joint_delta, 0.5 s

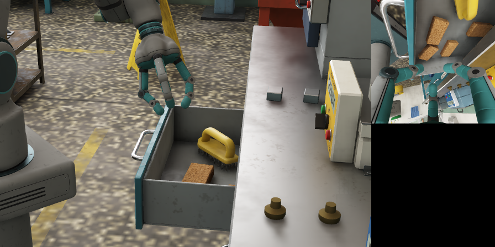R joints -32 21 34 78 -27 75 112, 523 98 863, -10 -59 -80, 43 -75 50, 53, tips 0 -35 179, 32 19 179, -31 18 179. Camera -321 -1046 1444, 56 72 -41, 79 -61 1

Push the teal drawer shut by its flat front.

R399601474400447505526458t500522500i480489500m520489500
